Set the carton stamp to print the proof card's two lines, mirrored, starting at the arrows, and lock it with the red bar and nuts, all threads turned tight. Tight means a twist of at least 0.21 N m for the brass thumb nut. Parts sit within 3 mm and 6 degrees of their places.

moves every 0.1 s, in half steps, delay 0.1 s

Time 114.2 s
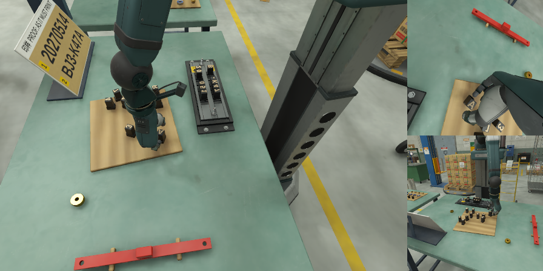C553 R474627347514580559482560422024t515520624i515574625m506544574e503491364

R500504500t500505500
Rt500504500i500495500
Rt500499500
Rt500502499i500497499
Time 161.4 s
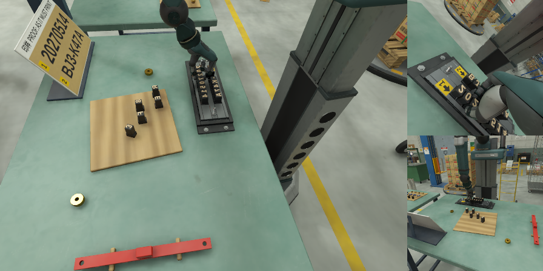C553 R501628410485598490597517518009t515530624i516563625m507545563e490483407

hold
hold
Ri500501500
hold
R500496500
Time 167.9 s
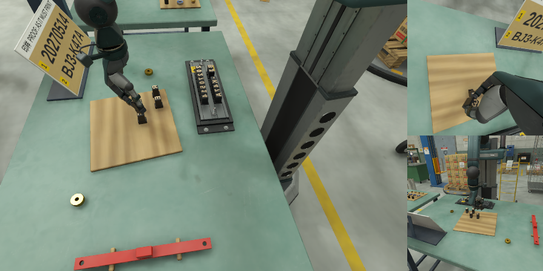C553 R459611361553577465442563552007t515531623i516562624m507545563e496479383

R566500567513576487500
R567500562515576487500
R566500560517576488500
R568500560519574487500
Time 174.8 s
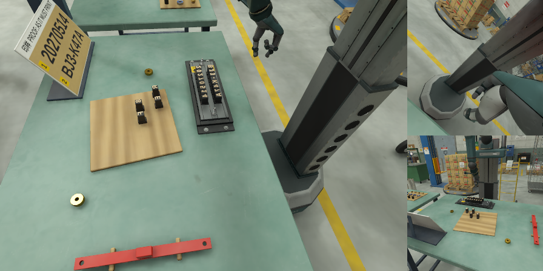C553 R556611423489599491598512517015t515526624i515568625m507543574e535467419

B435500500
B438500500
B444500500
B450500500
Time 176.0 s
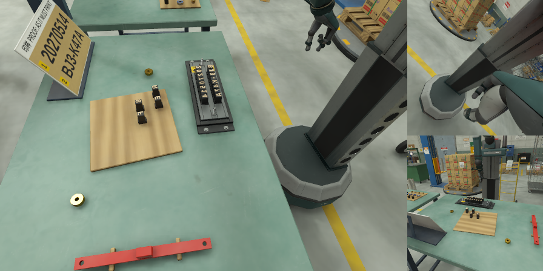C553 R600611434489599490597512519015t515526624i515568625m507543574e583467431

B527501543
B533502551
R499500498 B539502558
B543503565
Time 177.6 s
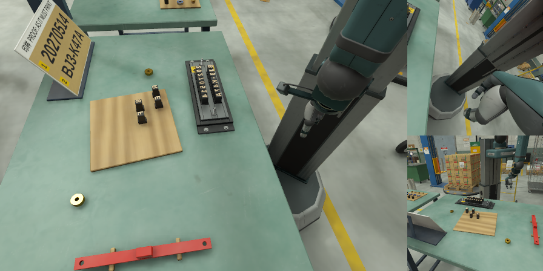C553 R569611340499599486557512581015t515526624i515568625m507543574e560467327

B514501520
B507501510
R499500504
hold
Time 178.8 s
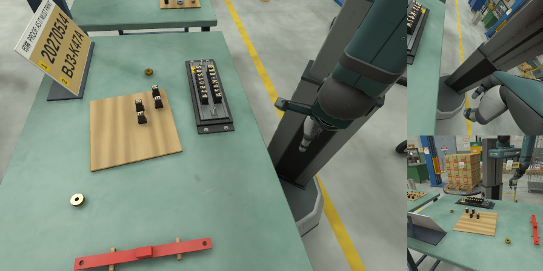C553 R564611330499599486557512581015t515526624i515568625m507543574e556467316

B551497436
B557496427
B561495424
B564494422
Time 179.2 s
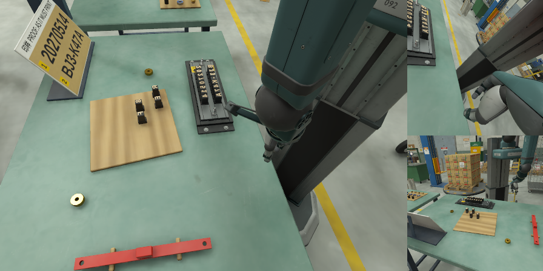C553 R541611322496599486572512569015t515526624i515568625m507543574e532467310

B564494423
B562495427
B558495433
B552496439
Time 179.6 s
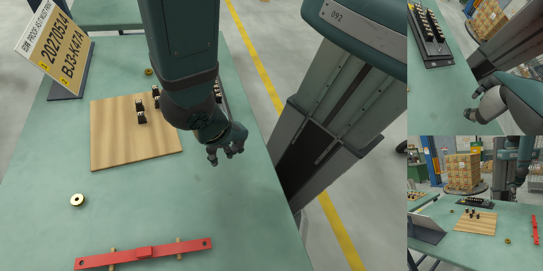C553 R511611318493599488586512550015t515526624i515568625m507543574e500467309

B545496449
B536497460
B526498473
B515498486
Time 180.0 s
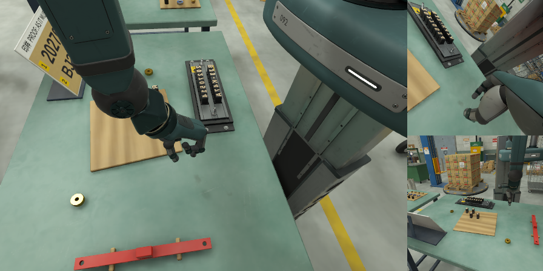C553 R491611320492599489592512536015t515526624i515568625m507543574e477467313

R504498499
hold
hold
hold
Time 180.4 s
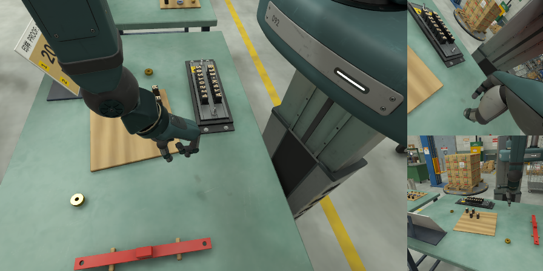C553 R489611319491599489593512536015t515526624i515568625m507543574e473467313

hold
hold
hold
hold
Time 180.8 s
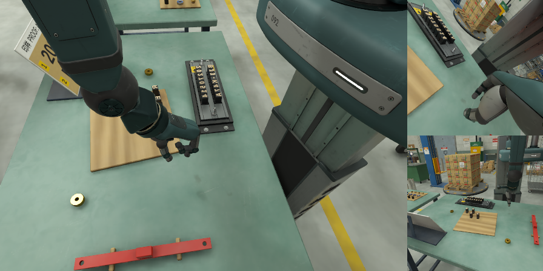C553 R489611320491599489593512535015t515526624i515568625m507543574e473467313

hold
R497500490491484505500t500496500i500504500 B500500500
R494500481481466513500t500492500i500507500
R490502470471446520500i500507500
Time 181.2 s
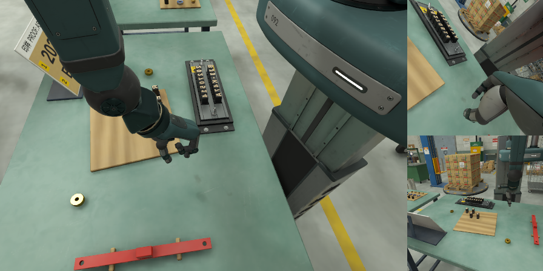C553 R489611319491599486591514539016t515525624i515569625m507543574e473467313

R485504461464428525500
R483504455465418528500
R481502454468414531500
R481502454473410532500
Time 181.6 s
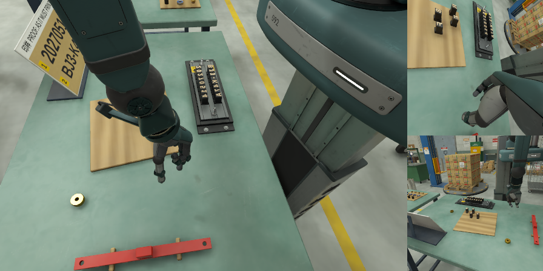C553 R485612308490588454550545574027t515518624i515576625m507543574e476464309

R478502452478410535500
R477502451482410535500
R479500448489410537500
R479500448492408540500
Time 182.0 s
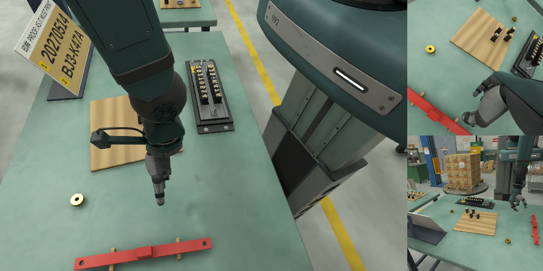C553 R481612297506579439482561577027t515518624i515576625m507543574e477465304

R480500446497408543500
R481500443502410544500
R483500440505412547500
R483500442507416548500
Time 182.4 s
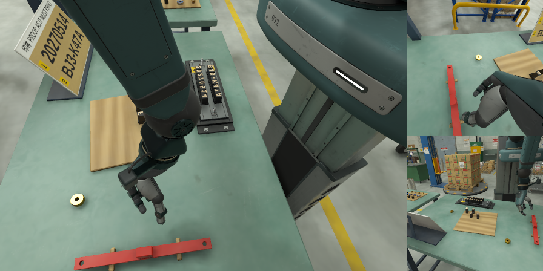C553 R477612285521583449421545542027t515518624i515576625m507543574e478468297

R487500447511424547500
R490502457509440539500
R494504468507458529500
R497504478504472520500
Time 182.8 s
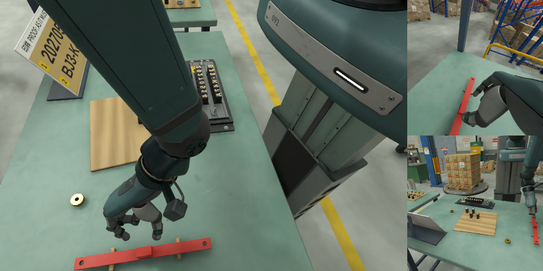C553 R474612276515593465401515497027t515518624i515576625m507543574e480473290

R499506485502482514500
R499512492502490508500
R499516496501494504500
R499520498
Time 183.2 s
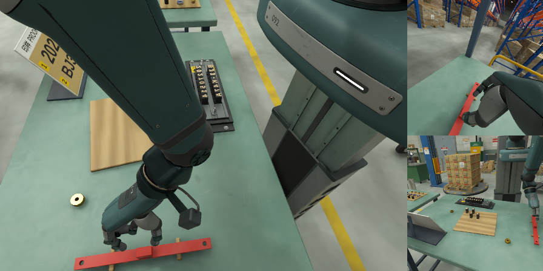C553 R473614273511595469401506485027t515518624i515576625m507543574e480477287

R502524499
R500524500
R500522500
R500520500
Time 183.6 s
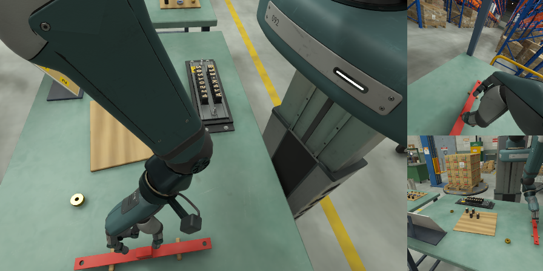C553 R473619273510595470401506484027t515518624i515576625m507543574e479482286

R500518500
hold
R501504502
hold
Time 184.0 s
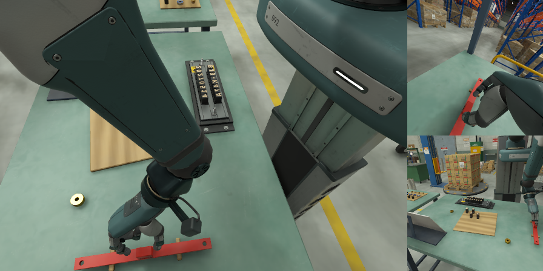C553 R474622273510595469401506484027t515518624i515576625m507543574e479486286

hold
hold
R497518499
R497534499
R498534501
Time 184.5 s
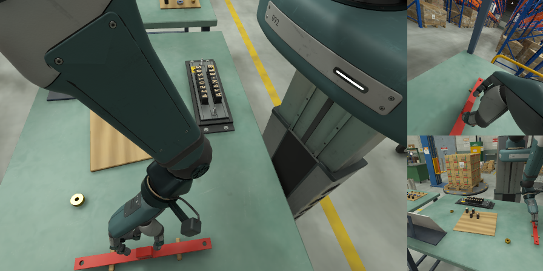C553 R473624273510595469401506484027t515518624i515576625m507543574e478488286

R500526500t500505500i500495500
R501516502
R500506500t500505500
Rt500504500i500495500
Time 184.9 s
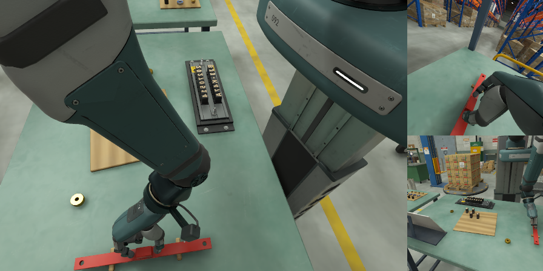C553 R473630273510595469401506484022t515521624i515573625m507543574e478494285

Rt500503500
Rt500503500i500495500
Rt500499500i500499500
Rt500505499i500495499m500500499
Rt501510498i502490498m500500497
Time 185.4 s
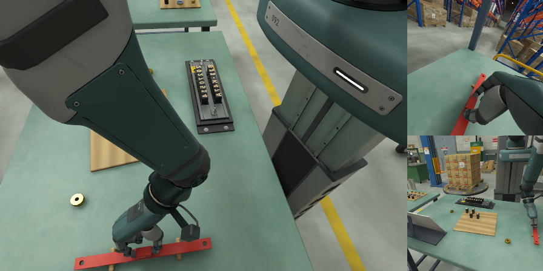C553 R473630273510595469401506484016t515524624i515568625m507543573e478494285

Rt501515496i502486496
Rt501513497m500500497
R500496500t501514497i501486496m500500497
R500480500m500500497
R501458502498502501500m500500497
R501434515498504501500m500500497
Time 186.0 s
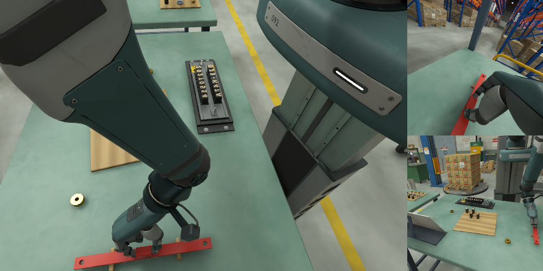C553 R473628273510595469401506484015t515525624i515567625m507543569e478492285

R499422534500508500500
R498442564502516499500m500500497
R497472594502524499500
R497492606502528499500
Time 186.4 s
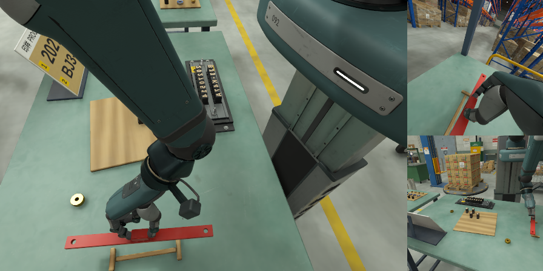C553 R473615281508595469401505491015t515525624i515567625m507543566e477479292

R498498610502530499500m500501498
R501500611503532501500
R501500611503534501500
R501500613504536499500
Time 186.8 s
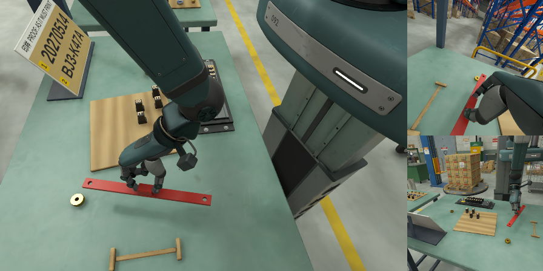C553 R473614303501595469401505514015t515525624i515567625m507544563e469481310

R503500613504538499500
R507500611504538499500
R512500612504538499500
R518498612504538499500
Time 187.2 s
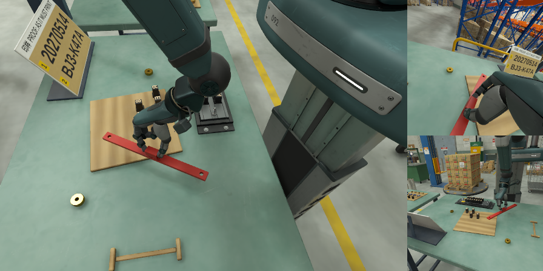C553 R473614327493596471409506540015t515525624i515567625m507544563e465484334

R522498611504538499500
R527500609504538499500
R536500608504540499500
R541498606503540497500
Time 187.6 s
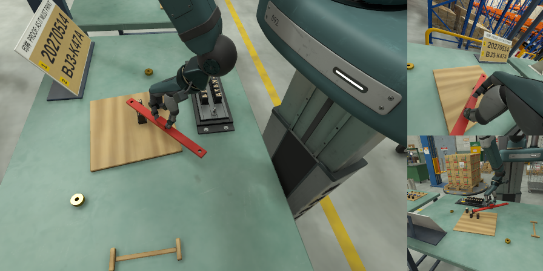C553 R477614350487596476424505565015t515525624i515567625m507544563e470484360

R546498603503538497500
R550498601503538497500
R553500598501538497500
R559500596501538497500
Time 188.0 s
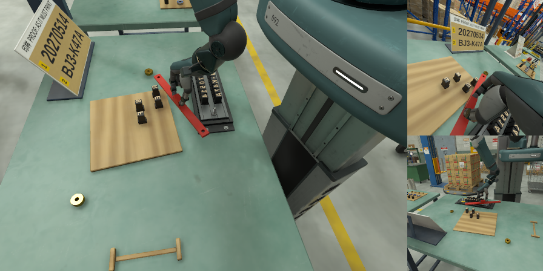C553 R486614372482597482446505584015t515525624i515567625m507544563e483483384

R562498593503536497500
R560498586503532497500
R555500577501528497500
R545502561501522497500
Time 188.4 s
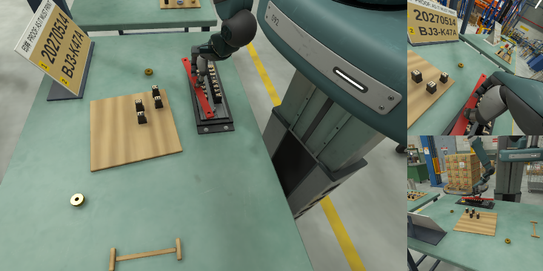C553 R499614391480597488470505595015t515525624i515567625m507544563e501481400

R536504545501516497500
R525508530501510497500
R514510518500506500500
R507506508
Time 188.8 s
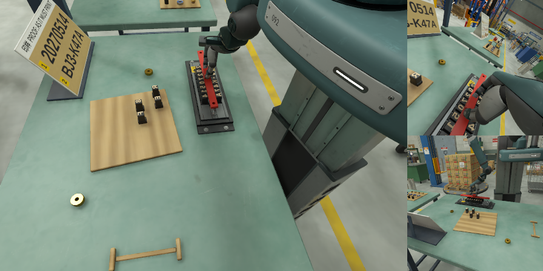C553 R506615402480598491483505598015t515525624i515567625m507544563e511480406

hold
R503498501500500500500
hold
R500498500
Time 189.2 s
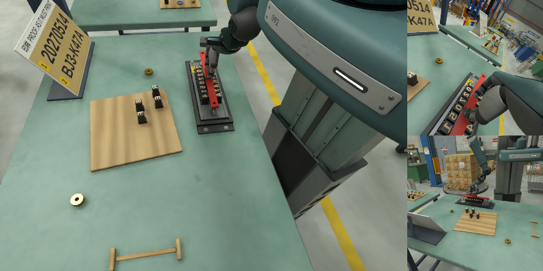C553 R507616403480598491485505599015t515525624i515567625m507544563e512481407

hold
hold
hold
R500502500
R501506502501498497500
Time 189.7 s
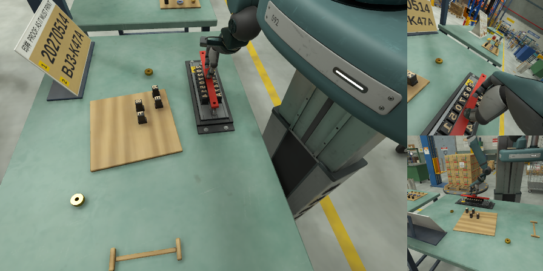C553 R507616403480598491485505599015t515525624i515567625m507544563e512481407

R503508501501496497500
R503508501
R500506500499498498500
R500502500
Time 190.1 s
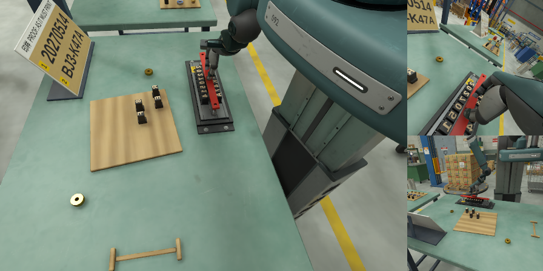C553 R507618403481598492483505598015t515525624i515567625m507544563e512483407

R500500500
R500502500
R498504501
R496506499501500502500
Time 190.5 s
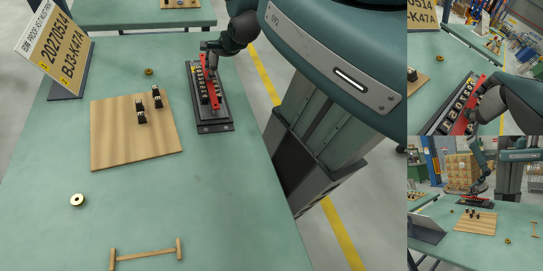C553 R507619403482598491482506598015t515525624i515567625m507544563e512483407

R496504499
R500502500
R502502499t500514496m500501500
R502504499
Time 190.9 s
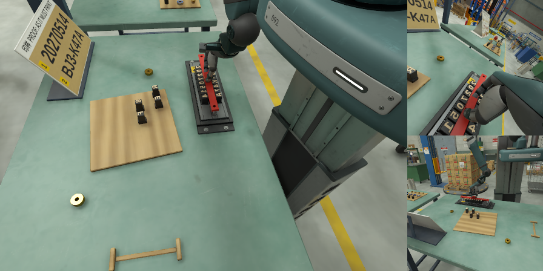C553 R506620403481598492482505598015t515525624i515567625m507544563e512485407

R502506499
R502508499
R500508500
hold
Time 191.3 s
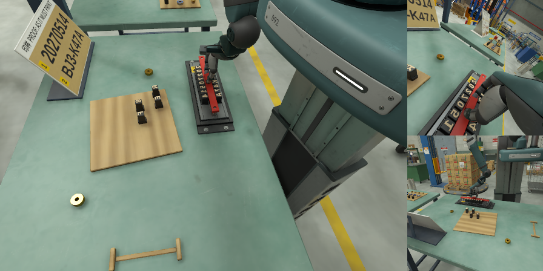C553 R507622403481598491483505598016t515525624i515567625m507545563e512487408

hold
hold
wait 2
R500508500
R500518500
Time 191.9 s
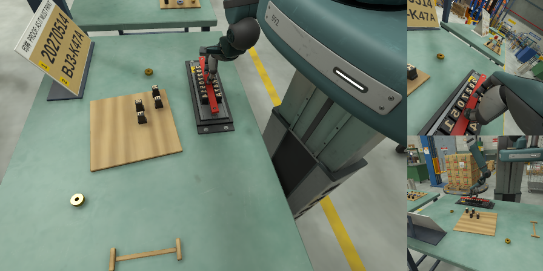C553 R507622403481598492483505598016t515525624i515567625m507545563e512487408

R500518500
R500512500
hold
hold
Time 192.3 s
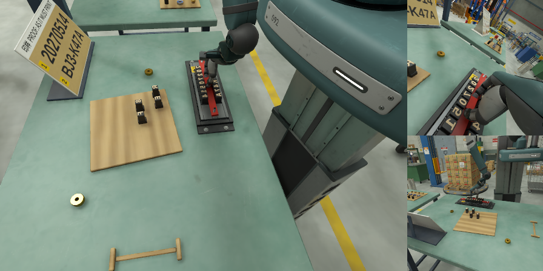C553 R507626403481598492483505598016t515525624i515567625m507545563e511491408

hold
Rt500511498i502490498
Rt500504499i501497499
Rt500499500i500501500
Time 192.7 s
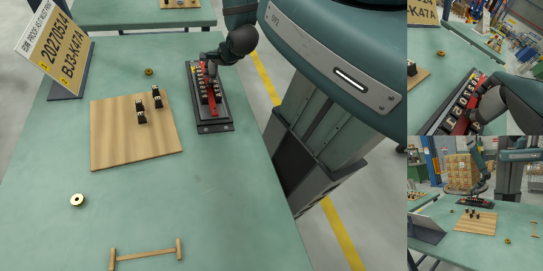C553 R507626403481598492483505598016t515525624i515567625m507545563e511491408

Rt500497500i500503500
Rt500495500i500504500
hold
Ri500503500m500499503
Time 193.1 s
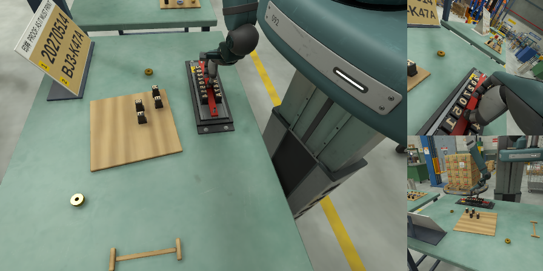C553 R507626403481598492483505598020t514522624i515570625m507545563e511491408

Ri500502500m500498507
Rm500498507
Ri500501500m499499507
R500496500m499500505
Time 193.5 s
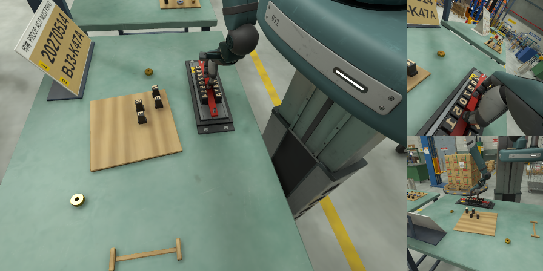C553 R507626403481598492482505598023t514520624i515573625m507543569e511491408

R500480500
R500464500
R500450500
R500446500
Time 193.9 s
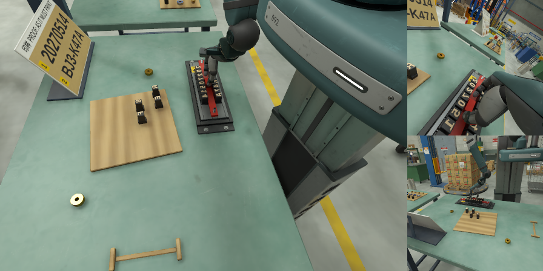C553 R507622403481598492482505598024t514520624i515574625m506543573e512487408

R500458500
R500472500
R500486500
hold
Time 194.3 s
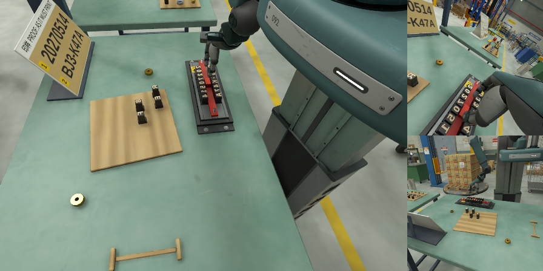C553 R507613403481598492482505598024t514520624i515574625m506543573e513477406

hold
B499500501
B491500511
B476499528
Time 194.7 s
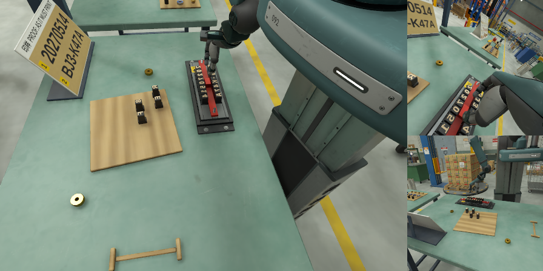C553 R507612403481598492482505598024t514520624i515574625m506543573e513476406

R503500501 B461498545
B452498553
B450498555
R497500499 B456498550
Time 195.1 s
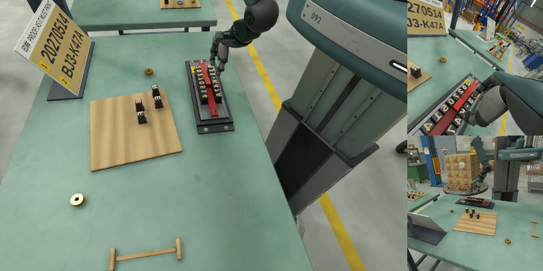C553 R514612404482598489469505595024t514520624i515574625m506543573e518476406

B469499537
B485500517
R497500499 B490500497
B480500481
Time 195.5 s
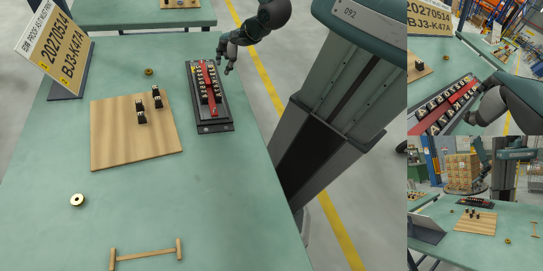C553 R518612404483598487460505592024t514520624i515574625m506543573e523476408

B465501467
B454502458
B450502456
R499500498500500500500 B455501462
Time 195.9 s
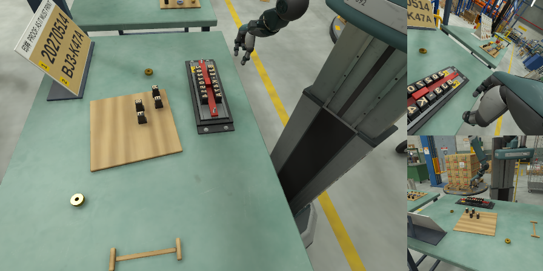C553 R537612421482598489470505595024t514520624i515574625m506543573e539476421

R497500497 B467501472
B483500484
R495500497
hold
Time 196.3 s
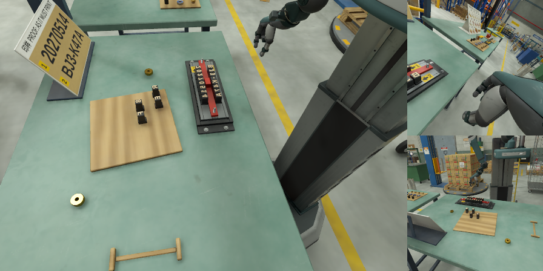C553 R552612432481598490477505597024t514520624i515574625m506543573e557476434

hold
hold
hold
hold
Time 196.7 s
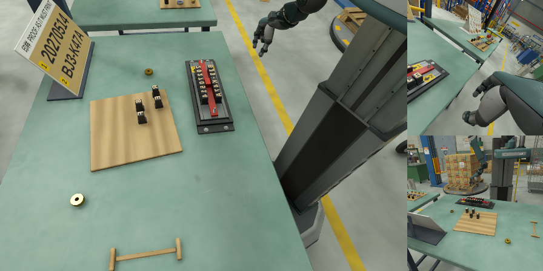C553 R551612431482598490477505597024t514520624i515574625m506543573e557476434

hold
hold
hold
R484500482500492500500t500499500i500501500
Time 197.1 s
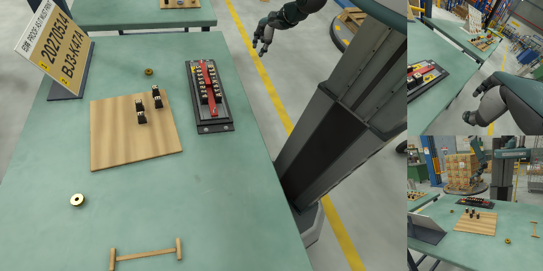C553 R551612431482598490477505597024t514520624i515574625m506543573e557476434

R464500461502480499500
R440500440501466497500
R424500422501458497500t501499500m500500501
R416500412503452497500
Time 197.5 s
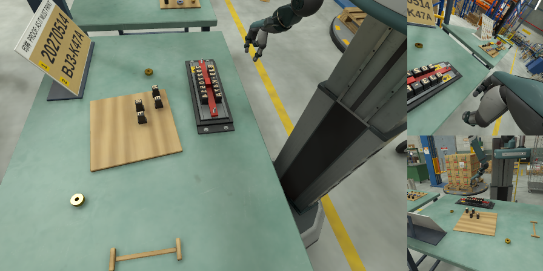C553 R542612421485598488459505591025t514519624i515575625m506543574e548477428

R413500407504450499500
R410498405502450499500
R410498405502450499500
R409498403504452499500
